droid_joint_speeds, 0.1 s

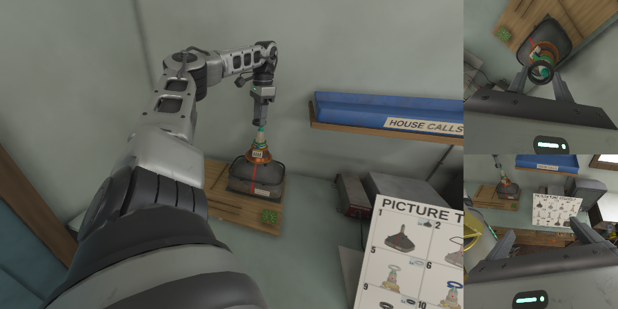R joints 39 113 35 123 -28 73 -7, 211 -179 590, 57 61 -55, 81 -52 27, 110. L joints -41 115 40 54 -72 97 150, 416 597 331, 1 0 -100, 19 98 0, 49. Torso joints 430. Base. Head 66 31. Camera 77 82 547, 35 78 -51, 91 -41 0

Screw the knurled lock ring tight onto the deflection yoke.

[-0.02, 0.00, 0.00, 0.00, 0.00, -0.01, -0.01, 0.00, -0.21, 0.10, 0.00, -0.25, 0.12, -0.08, -0.06, 0.65, 0.000, 0.000, 0.000, 0.00, 0.00, 0.00]
